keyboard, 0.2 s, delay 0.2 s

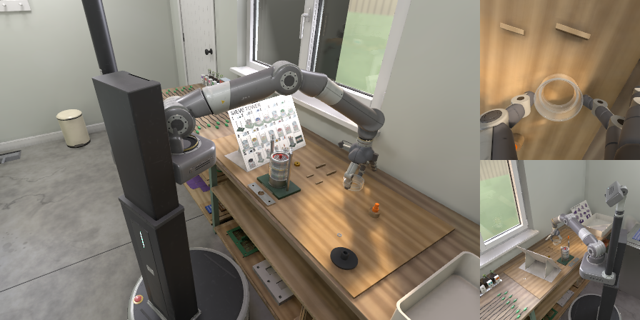R 500 730 1004, -1 100 0, 72 0 69, 82, tips 0 -57 176, 30 124 158, 0 49 178, -30 122 159. Base. Camera 780, 0 53 85, 100 0 0

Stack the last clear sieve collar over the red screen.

> x18 thumb 0 5 -1 index 0 -5 4 middle 0 -3 -1 ring 0 -5 4
